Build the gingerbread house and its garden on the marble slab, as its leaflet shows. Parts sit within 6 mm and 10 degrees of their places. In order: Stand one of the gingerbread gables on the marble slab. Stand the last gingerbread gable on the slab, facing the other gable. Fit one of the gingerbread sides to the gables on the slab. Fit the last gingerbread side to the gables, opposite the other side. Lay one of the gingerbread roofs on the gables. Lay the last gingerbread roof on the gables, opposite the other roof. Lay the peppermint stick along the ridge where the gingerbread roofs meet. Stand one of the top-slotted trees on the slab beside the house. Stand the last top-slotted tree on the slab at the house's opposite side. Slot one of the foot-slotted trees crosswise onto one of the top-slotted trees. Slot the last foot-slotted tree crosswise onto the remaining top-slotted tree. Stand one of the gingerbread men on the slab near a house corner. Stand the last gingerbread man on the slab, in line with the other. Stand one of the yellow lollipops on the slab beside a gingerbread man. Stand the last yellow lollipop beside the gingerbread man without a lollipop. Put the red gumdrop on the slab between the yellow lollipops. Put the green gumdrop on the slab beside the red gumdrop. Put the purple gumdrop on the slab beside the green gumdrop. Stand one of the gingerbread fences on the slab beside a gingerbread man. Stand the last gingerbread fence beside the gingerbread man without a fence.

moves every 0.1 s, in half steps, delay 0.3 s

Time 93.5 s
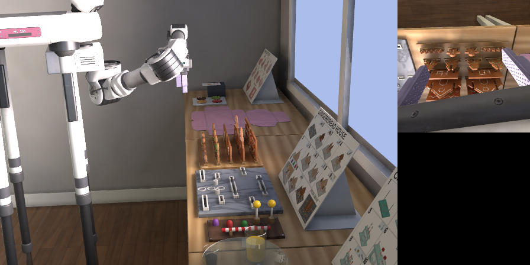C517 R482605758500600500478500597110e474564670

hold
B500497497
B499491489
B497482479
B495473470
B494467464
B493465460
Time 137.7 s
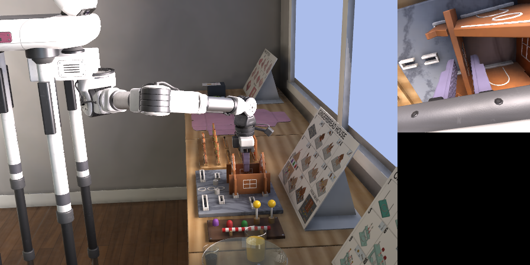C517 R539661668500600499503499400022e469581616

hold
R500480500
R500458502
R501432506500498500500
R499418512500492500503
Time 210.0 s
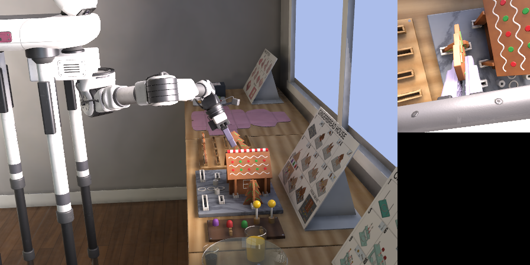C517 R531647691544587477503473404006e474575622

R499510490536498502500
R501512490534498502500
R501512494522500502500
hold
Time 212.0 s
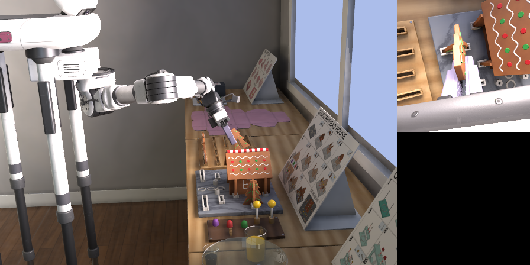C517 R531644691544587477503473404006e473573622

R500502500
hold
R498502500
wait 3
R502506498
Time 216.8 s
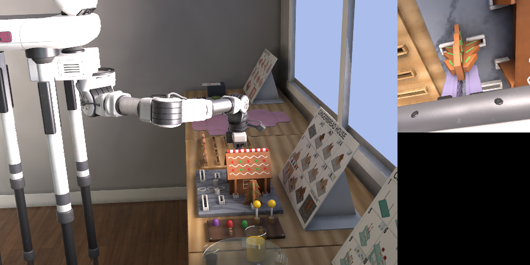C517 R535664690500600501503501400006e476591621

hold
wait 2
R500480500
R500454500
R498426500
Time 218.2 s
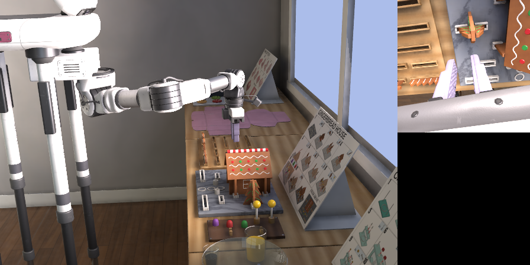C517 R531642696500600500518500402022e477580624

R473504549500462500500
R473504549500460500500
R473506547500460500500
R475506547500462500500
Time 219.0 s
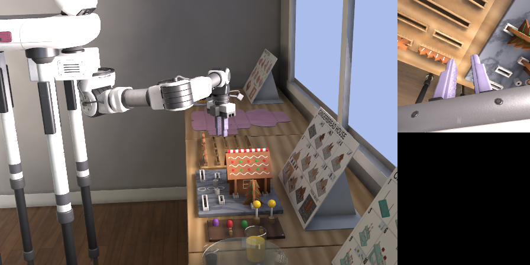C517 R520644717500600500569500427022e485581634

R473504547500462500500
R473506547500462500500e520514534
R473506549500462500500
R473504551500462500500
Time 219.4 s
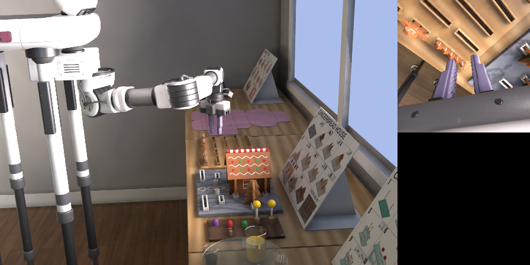C517 R514645727500600499587500450022e489582641

R473506551500462500500
R473512551500462500500
R475520547500466500500
R483530532502476500500
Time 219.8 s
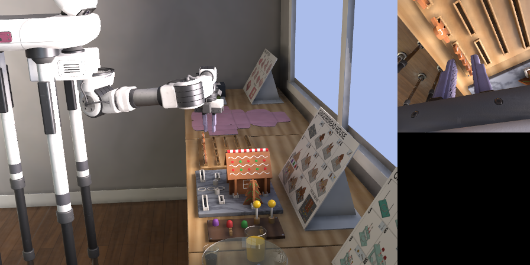C517 R508646738500600499597500477022e494584649

R492534517502488500500
R497524506
R498508502
R500500500500500500500
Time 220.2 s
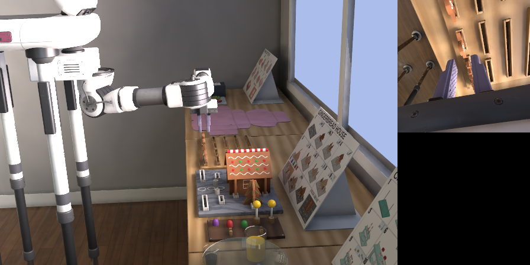C517 R503650747500600499600500501022e497587657

hold
R500502498
R500514500
R500528500
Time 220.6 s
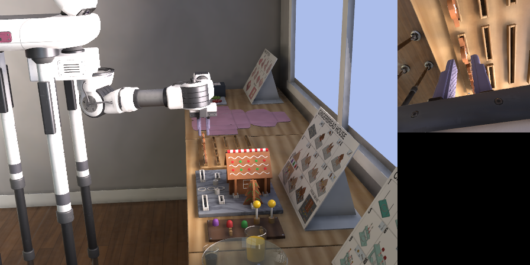C517 R503653748500600500600500503022e497588658

R500544500
R500552500500500502500
R500546500
R500532500
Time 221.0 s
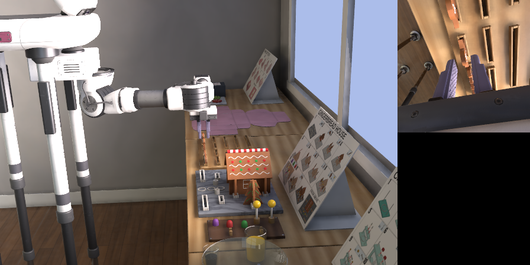C517 R503657748500600500600500503022e497590658

R500516500
hold
R500500500
R500500500500500500492
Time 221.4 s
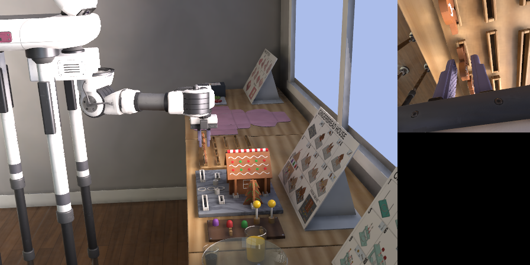C517 R503666748499600500600501503022e498594659

R500502500
hold
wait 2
R500500500500500500494
hold
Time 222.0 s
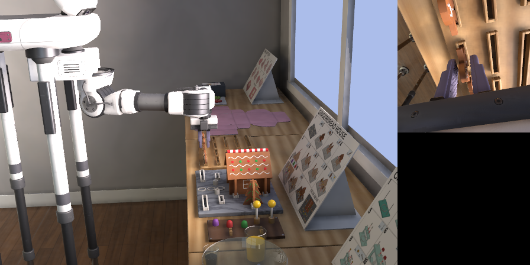C517 R503666748499600500600501503014e498595659

R500500500500500500497
hold
hold
hold
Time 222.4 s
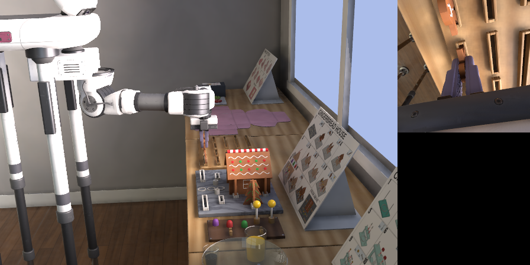C517 R503666748499600500600501503007e498595659

hold
R500482500
R500460496
R502440480500500498500
R503436455
R508456427500500498500
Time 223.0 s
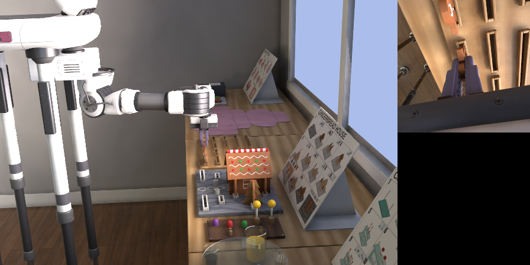C517 R503664748499600500600501503006e498594659

R510482406500500496500
R511498396500500496500e451502403
R511502394
R509504394500500498500
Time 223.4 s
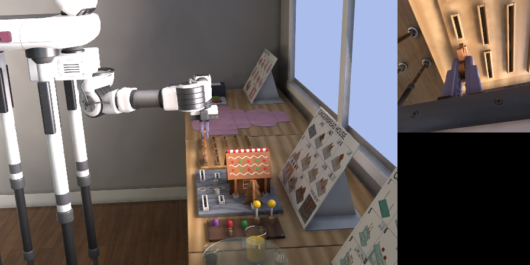C517 R504653736501600500600499503006e494587649

R509502394500500496500
R511502394500500496500
R511502394500500496500
R511502394
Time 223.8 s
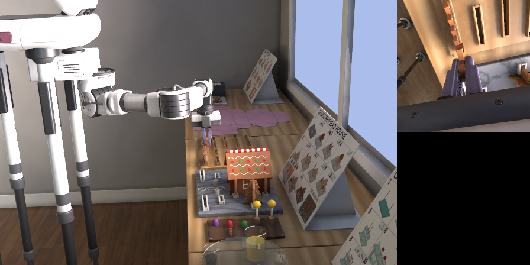C517 R506653714504600500600496503006e482587629

R511502394498500496500
R509502394500500496500
R509502396500500496500
R511502394
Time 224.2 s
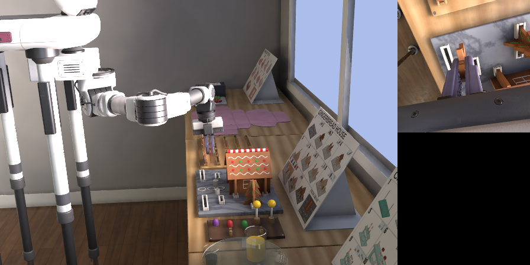C517 R509653691506600501600493503006e465587612

R511502394500500496500
R511502394500500496500
R511502394500500496500e431510477
R509502394500500496500e434510481
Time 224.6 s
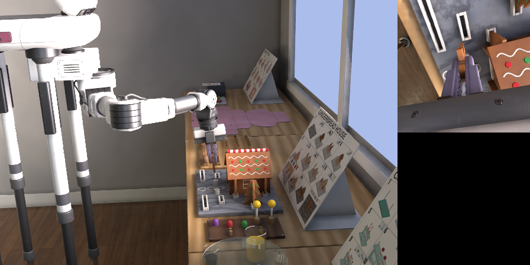C517 R511654668509600501600491503006e448587602

R509502396e444512486
R510508404500502496500e455510491
R509518417e461510492
R504528445498500498500e479516496
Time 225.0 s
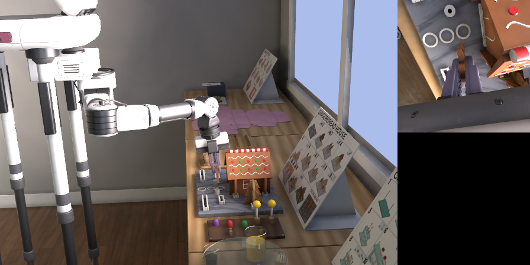C517 R513654645512599501599488503006e432589596

R503532475
R501522494
hold
hold
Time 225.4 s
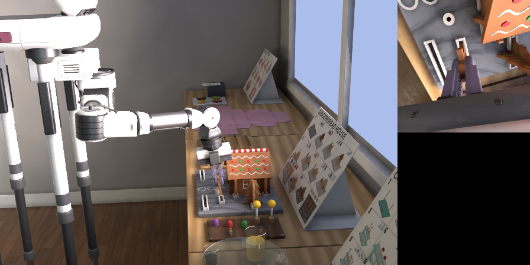C517 R514659631514599501599486503006e424592594

hold
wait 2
R502504502
R504508502502500502500
R504508502
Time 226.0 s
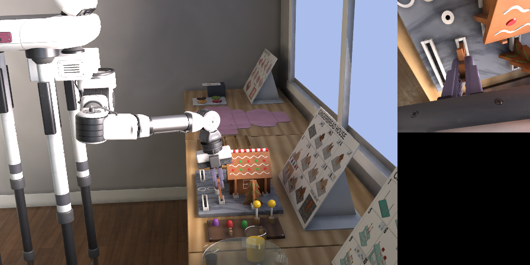C517 R515661630514599500599486503006e424593594

R500506500
R498504500
R496502498
R496502500
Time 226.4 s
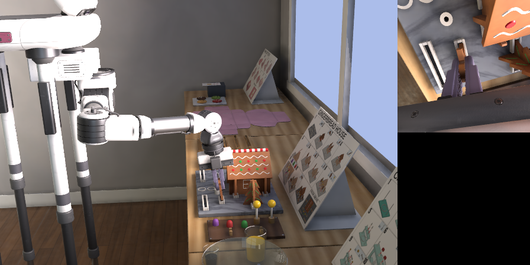C517 R515662631513599501599487503006e425594594

R498504500498500504500
R502506500499500510500
R506508499500500516500
R506510501500500518500
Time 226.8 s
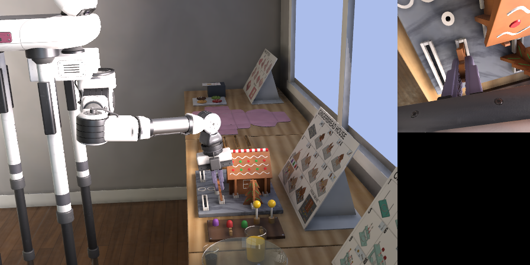C517 R515663631513599501599487503006e424594594

R506510501500500516500
hold
hold
hold
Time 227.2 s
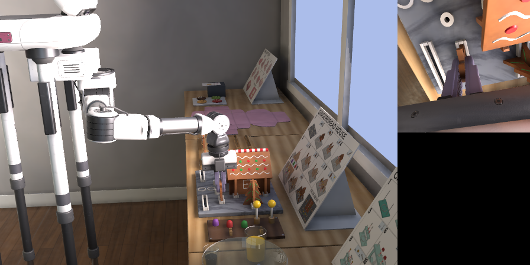C517 R516664631501600500600499503006e431593596

R500500500500500500516
hold
hold
hold
hold
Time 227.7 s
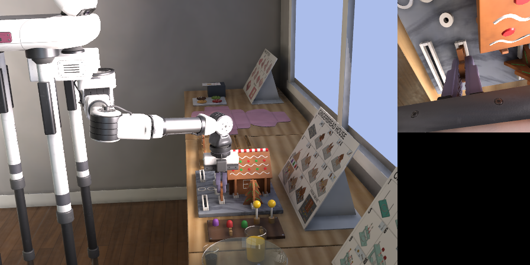C517 R516665631499600500600501503009e433593596

hold
R500488500
R500470500
R500442502
R500416504
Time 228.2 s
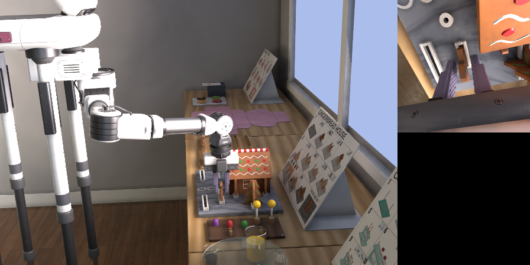C517 R516665631499600500600501503022e434593596

R498404516
R496406537
R493424563
R491452587
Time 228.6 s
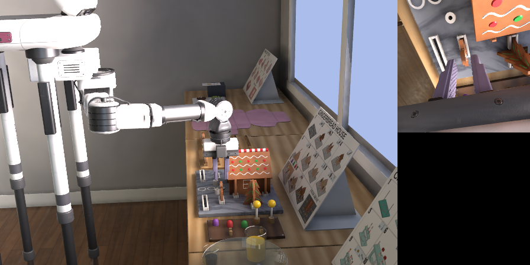C517 R516651631499600500600501503022e433587597

R491478604
R489498608
R490508610
R490512610
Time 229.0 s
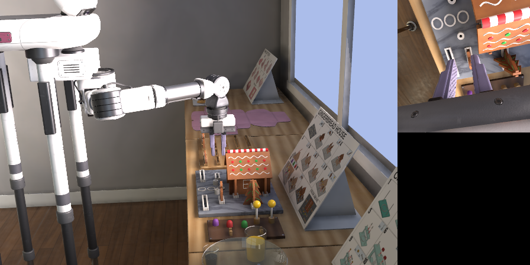C517 R514637646499600500600501503022e436578599

R490510610
R490510610
R490510610e573502542
R490510610
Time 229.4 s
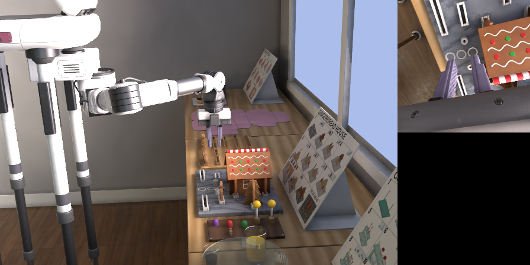C517 R512638670499600500600501503022e448576604

R488510610
R488510610
R490508610
R492508610
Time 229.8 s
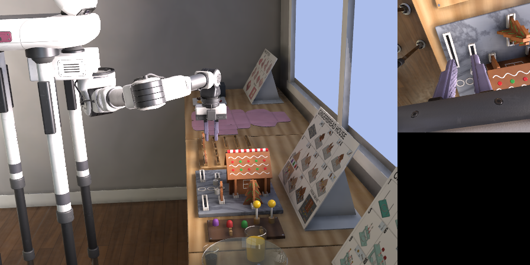C517 R510640694499600500600501503022e464575613

R489510608
R490510610
R490508610
R490508610
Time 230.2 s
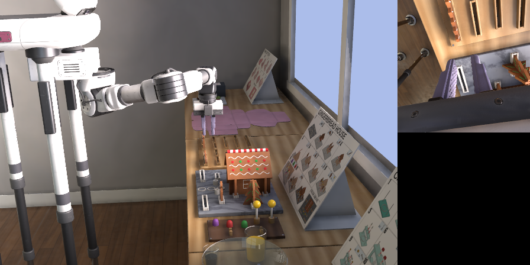C517 R507642717499600500600501503022e480574629

R490508610
R490508610
R489514606
R490520598
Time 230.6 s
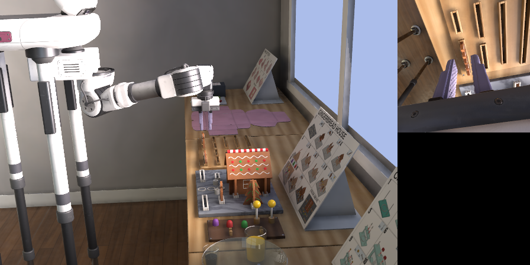C517 R505644741499600500600501503022e492574649

R492528573
R496534541
R500528514
R500514502
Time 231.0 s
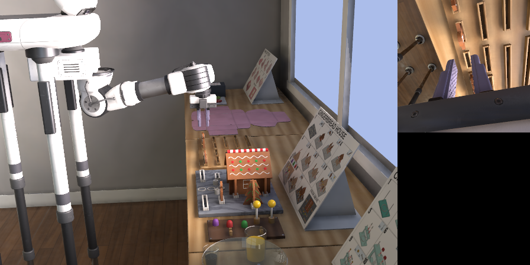C517 R503648763499600499600501503022e498576671

hold
hold
R500500500
R500508500
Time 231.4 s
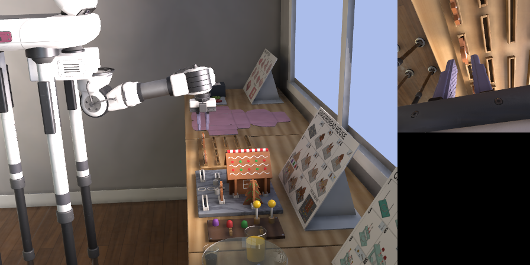C517 R502653766499600500600501503022e500579677

R500522498
R500538498500500498500e504526500
R502552500e504530504
R502554500e504530502
R502542500e503520506
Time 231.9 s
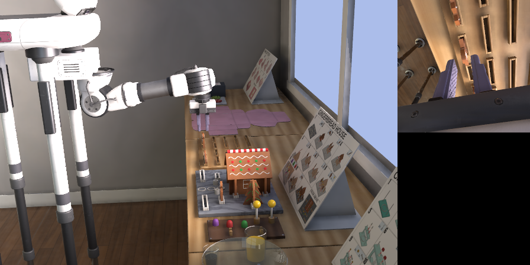C517 R502655766499600500600501503022e500580677

R500526500500500500492e502514500
R500512500e500504502
Re500500498
hold
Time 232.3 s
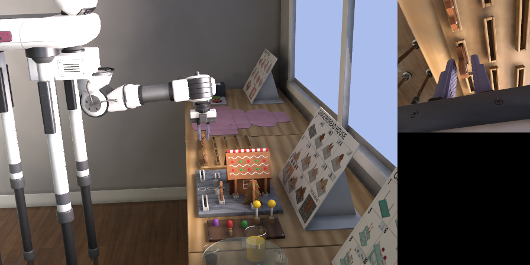C517 R503665766500600500600500503022e501586677

hold
R500500500500500500494
hold
R500500500500500500497
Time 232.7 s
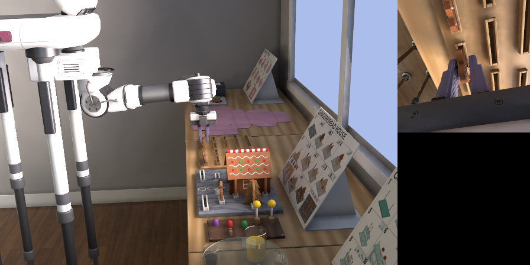C517 R503666766500600500600500503014e501587678

hold
hold
R500480500
R500460496
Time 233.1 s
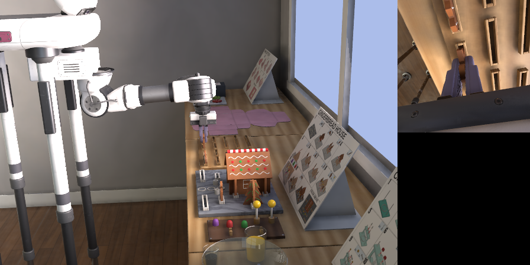C517 R502667766500600500600500503007e501587678

R502442478
R505436455500500498500
R510456425500500496500
R514482404499500494500
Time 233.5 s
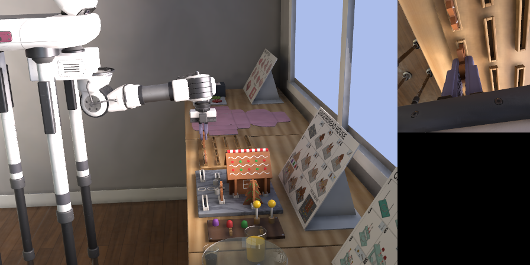C517 R502662765500600500600500503006e500585677

R515498394500500496500
R515502394500500496500
R513504394500500496500
R513502394500500496500
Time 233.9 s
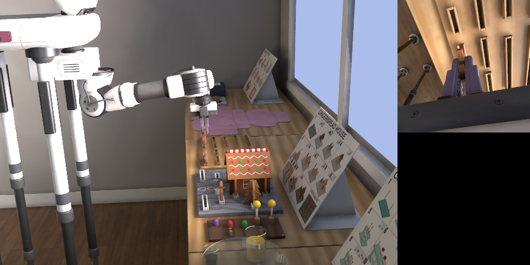C517 R504653751503600500600497503006e497578662

R515502394500500496500
R515502392499500494500
R513504392
R513502394500500496500
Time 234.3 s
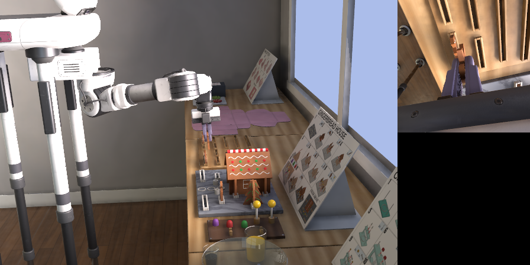C517 R507653728506600500600494503006e488576640

R515502394500500496500
R513504394499500494500
R514510402
R511518414500500496500
